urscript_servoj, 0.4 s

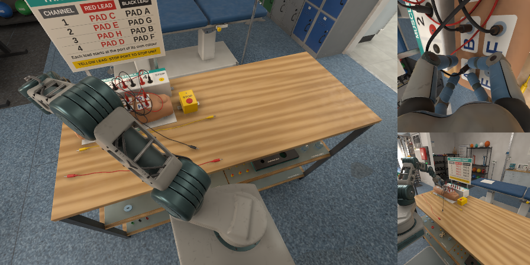R joints -56 14 40 76 26 36 -114, 660 416 940, 53 -1 -85, -59 71 -38, 33, tips 0 -28 158, 24 0 156, 0 24 156, -26 0 158. Torso joints 565. Base. Head -18 56. Camera 7 141 1526, 53 -17 -83, -31 -95 0
servoj([-0.9702, 0.2477, 0.7003, 1.3339, 0.4520, 0.6215, -1.9843])
rq_move(202)
set_thumb([0.000, -0.028, 0.158])
set_index([0.024, 0.000, 0.156])
set_middle([0.000, 0.024, 0.156])
set_ring([-0.026, 0.000, 0.158])
set_torso([0.565])
set_base([0.000, 0.000, 0.0000])
set_head([-0.3161, 0.9745])

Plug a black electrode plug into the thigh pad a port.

servoj([-0.9747, 0.2474, 0.6837, 1.3475, 0.4554, 0.6301, -1.9856])
rq_move(195)
set_thumb([0.000, -0.026, 0.157])
set_index([0.030, 0.000, 0.159])
set_middle([0.000, 0.029, 0.159])
set_head([-0.3143, 0.9741])
